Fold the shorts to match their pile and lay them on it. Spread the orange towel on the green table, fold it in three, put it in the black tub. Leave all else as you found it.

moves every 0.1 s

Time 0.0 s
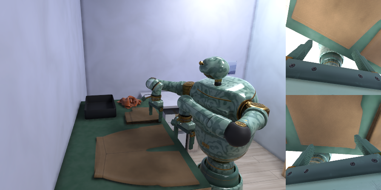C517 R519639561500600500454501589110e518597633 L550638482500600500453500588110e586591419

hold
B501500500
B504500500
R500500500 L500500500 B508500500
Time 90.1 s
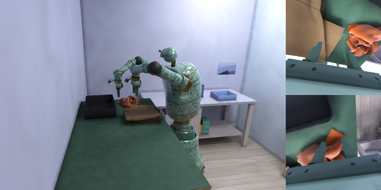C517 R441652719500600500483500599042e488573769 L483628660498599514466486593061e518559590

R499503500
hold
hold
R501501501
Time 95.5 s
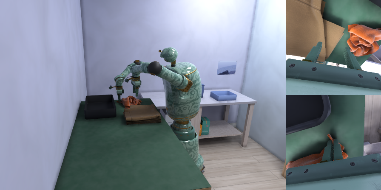C517 R442667720500600500483500599004e486582771 L484628659498599514466486593061e518559590

hold
hold
hold
hold
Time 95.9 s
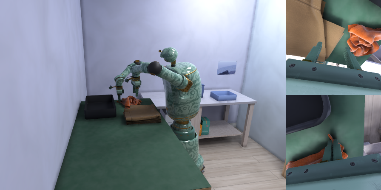C517 R442667721499600500483500599003e486582771 L483628659498599514466486593061e518559590

R501498500500501500504
R501496500501501499500
R502491499501502499500
R503484498500504500500
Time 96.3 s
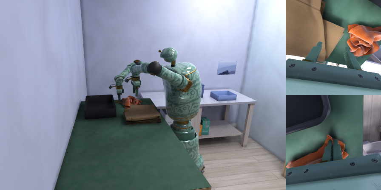C517 R443665720500600501485500599003e486581770 L483628660498599514466486593061e518559590

R503478498500505500500
R503477498500505500500
R503476498500505500500
R504476498500505499500
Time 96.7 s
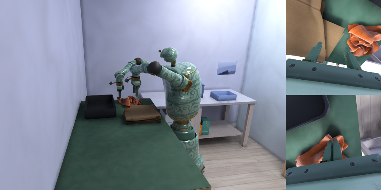C517 R444655719500600500492500600003e488576772 L483628659498599514466486593061e518559590

R505476498501505499500
R504477497501506500500
R504477497500508500500
R505477497500509500500
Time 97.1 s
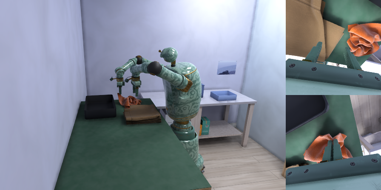C517 R445645718501600500502500600003e490570772 L483628659498599514466486593061e518559590

R505476497500509500500
R505476497500509500500
R505477497500509500500
R505477497501509500500
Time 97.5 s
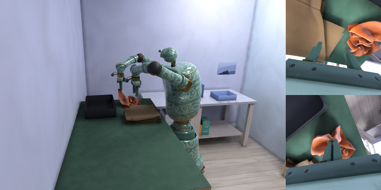C517 R448635717500600500516500599003e492565772 L483628659498599514466486593061e518559590

R506477496501509499500
R506477496500509500500
R506477496500509500500
R507477497500509500500
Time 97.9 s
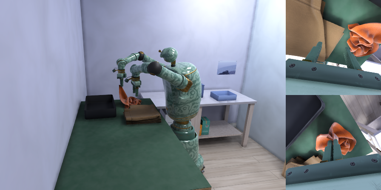C517 R450625715501600500530499596003e495560771 L483628660498599514466486593061e518559590

R507477496500509500500
R507477496500509500500
R507477496500509500500
R507477496500509500500
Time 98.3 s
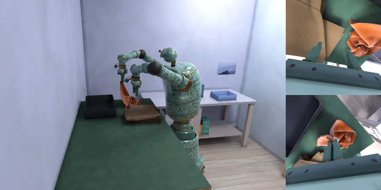C517 R453614713501600500542500591003e497556771 L483628659498599514466486593061e518559590

R507477496500509500500e507486495
R507477495500508500500
R507480495500508500500
R507484497500507500500
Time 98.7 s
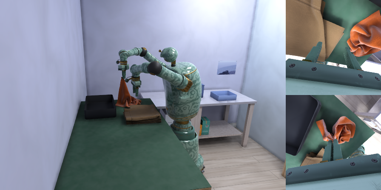C517 R456605711501600500554500584003e500550769 L483628659498599514466486593061e518559590

R505488498500505500500
R503492499
R501496499500501500500
hold
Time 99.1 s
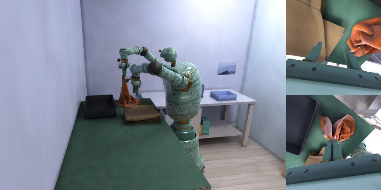C517 R457601711501600500558500582003e501549768 L483628659498599514466486593061e518559590

R501499500
hold
hold
hold
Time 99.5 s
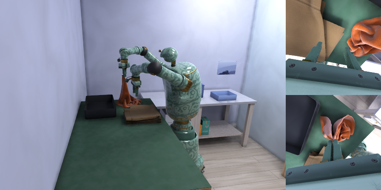C517 R457601711501600500558500582003e501549768 L483628660498599514466486593061e518559590

hold
hold
hold
hold
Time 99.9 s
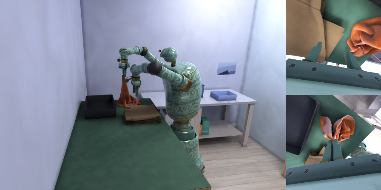C517 R457601711501600500558500582003e501549768 L483628659498599514466486593061e518559590

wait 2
R503501502500501500500 L500499500499500501500
R505503505 L499500499498501501497
R509506509500502500500 L498500499497502502500
R512509512500503500500 L496500500496503503500
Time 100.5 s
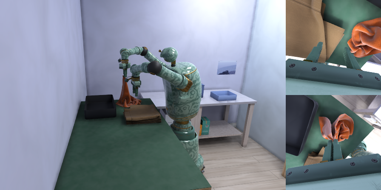C517 R459603713501600500559500581003e502549771 L483628659497599511468488594058e518558591

R514511514500504500500 L494500501495504503500
R516512516500505500500 L492500502495504503500
R516513516501505500500 L491500503495504504500
R515513515501504500500 L491501504494504504496
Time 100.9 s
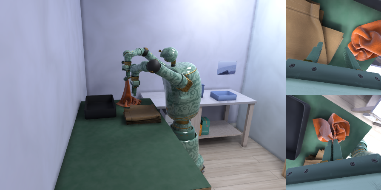C517 R465609719501600500564500576003e505552780 L479629660492600504474494596058e517557596

R514512514500504500500e506511519 L491501505494504504500
R513512513500505501500e504515519 L490501506495505504500
R513513512500505500500 L488502509497505504500
R513512511500504500500 L487503511499506504500
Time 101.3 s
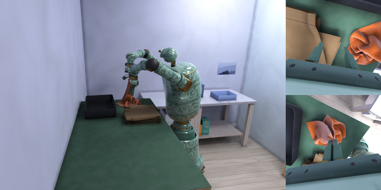C517 R471614725500600500570500572003e507557788 L474630663487599498481500598054e515556603

R512513512500504500500 L485504514500506504500
R512513511500504500500 L483505517500506504497
R512513511500504500500e505512513 L482506519500507505500
R511512510500504500500e503516513 L482507521500507505500
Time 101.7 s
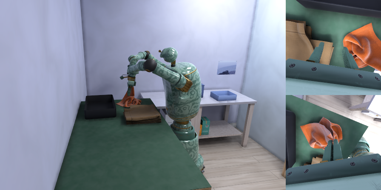C517 R476620730500600500574500568003e510562795 L467632670480598499491500600051e511558610

R510511509500504500500e504515513 L482508522500506504500
R509511509500504499500 L482508522500506504497
R508510507500504499500 L484508522500506505500
R508509506501504500500 L486508522500506505500
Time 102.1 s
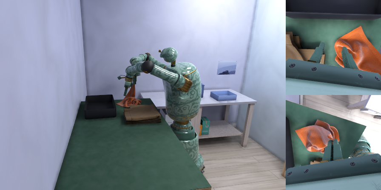C517 R480626734501600500578500563003e512567799 L459636680474597500500500600048e508563619

R507508506501503500500 L489509521500506504500
R506507505500502500500 L490509520501505503500
R505506504500502500500 L490510520501505502500
R505506504500502500500 L490511520501505503500
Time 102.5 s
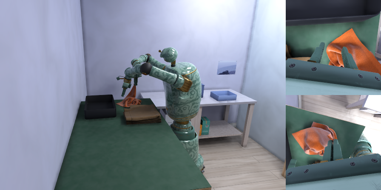C517 R482629736500600500580499560003e513570802 L454640689470596503509500600048e505568627

R505505504500502500500 L490512520500504503500
R504504503500502500500 L490512519500504503500
R503504502 L492512518501504502500
R503503501500501500500 L493510515501504502500
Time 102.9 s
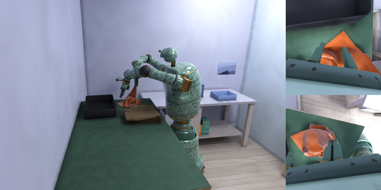C517 R484631738500600500581499558003e515572803 L449646697467594505515500599048e504574635

R502501501 L495507510
R501500501500501500500 L498504506500501501500
hold
L500500500
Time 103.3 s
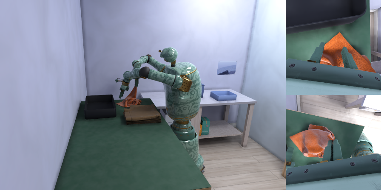C517 R484632738501600500582499557003e515572804 L448648700466594506517500598048e504577639

hold
hold
L499500501
L498502502500500500497
L496506505
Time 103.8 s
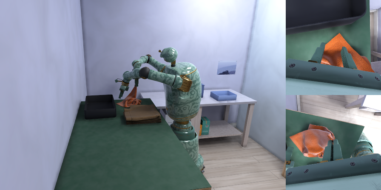C517 R484632738501600500582499557003e515572804 L447649701466594506517500598045e504578639

L494509507
L492511508
L492512508
L493513507
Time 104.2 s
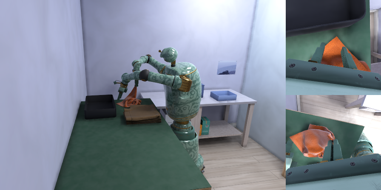C517 R484632738501600500582499557003e515572804 L443654704467594506517500598045e504584645

L494514507501501501500
L494515506
L495515505
L497513504500500500500e500522506
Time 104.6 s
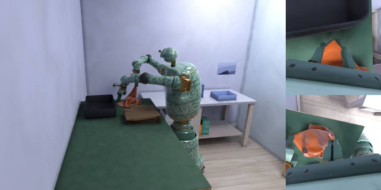C517 R484632738500600500582499557003e515572804 L440661706466594507518500598045e505591649

L498512504e500525502
L498509501e500518500
L499505500e500510500
hold
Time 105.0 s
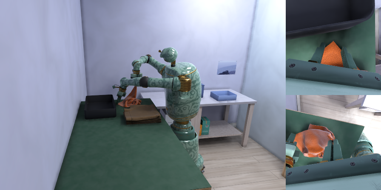C517 R484632738501600500582499557003e515572804 L440665707466594506518500598045e505599650

hold
hold
L500500500
L500501500
L501502500
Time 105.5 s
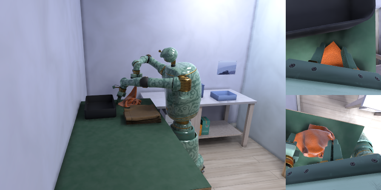C517 R484632738501600500582499557003e515572804 L440665707466594506518500598045e505599650

L501502500
L500502500500500500497
L500502500500500500509
L501502500
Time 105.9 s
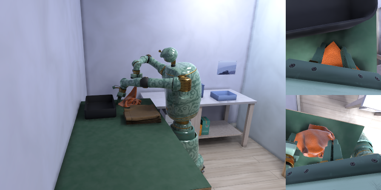C517 R484632738500600500582499557003e515572804 L440666707466594506518500598043e505600650

L501503500
hold
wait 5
L501502500500500500494
hold
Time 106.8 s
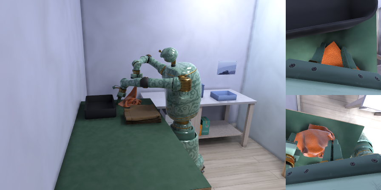C517 R484632738500600500582499557003e515572804 L440666707466594507518500598040e505600650

L501503500500500500495
hold
hold
L500502499
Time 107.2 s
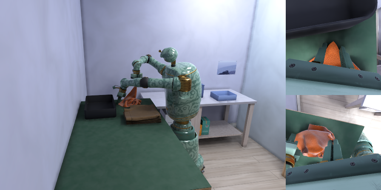C517 R484632738500600500582499557003e515572804 L440666707465594507518500598035e505600650

L501502499500500499494
hold
L501503500499500500496
hold
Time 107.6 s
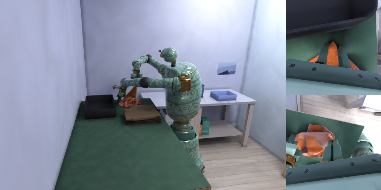C517 R484632738500600500582499557003e515572804 L440666707466594507519500598026e505600650

hold
L501502500500499499500
L501502500500499499494
hold
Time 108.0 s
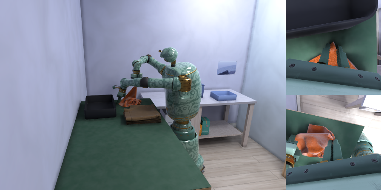C517 R484632738500600500582499557003e515572804 L440666707466594506518500598020e505600650

L500503499500500500497
hold
hold
L500502500
L501502500500500500494
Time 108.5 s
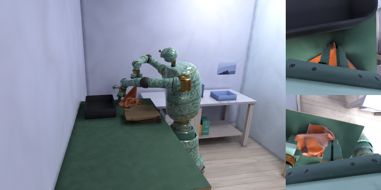C517 R484632738500600500582499557003e515572804 L440666707466594507518500598017e505600650

hold
L501503499500500500496
hold
L500502499499500499497
